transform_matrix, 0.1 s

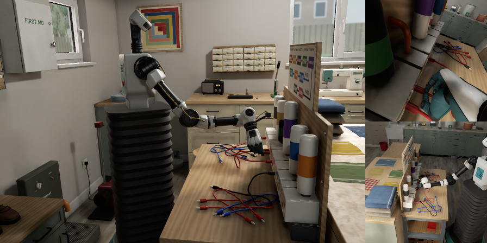R 510 -487 70, 33 -9 -94, -50 -86 -10, 0, tips 18 37 106, 19 52 108, 6 45 63, -10 43 56, -22 42 51. Base. Camera -334 -1757 593, 31 93 -22, 95 -32 -4
matrix: 0.796 -0.505 0.335 0.510 -0.506 -0.858 -0.090 -0.487 0.333 -0.097 -0.938 0.070; gripper: 0.000; thumb: 0.018 0.037 0.106; index: 0.019 0.052 0.108; middle: 0.006 0.045 0.063; ring: -0.010 0.043 0.056; little: -0.022 0.042 0.051
base: 0.000 0.000 0.000

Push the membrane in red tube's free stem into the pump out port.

matrix: 0.794 -0.504 0.338 0.510 -0.505 -0.858 -0.093 -0.488 0.337 -0.097 -0.937 0.071; gripper: 0.003; thumb: 0.018 0.031 0.107; index: 0.017 0.063 0.107; middle: 0.006 0.044 0.070; ring: -0.010 0.041 0.064; little: -0.022 0.040 0.056
